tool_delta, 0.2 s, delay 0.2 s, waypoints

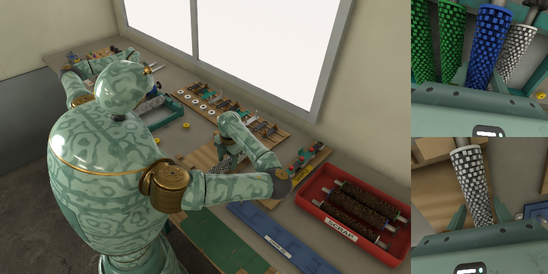R 75 837 801, 0 100 -1, 68 0 -73, 60. L -364 807 1273, 0 100 -1, 68 -1 -73, 47. Base. Camera 888, -1 66 75, 100 2 0

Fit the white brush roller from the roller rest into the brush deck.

R500500516499500500470 L500500498500500500483 B500500500
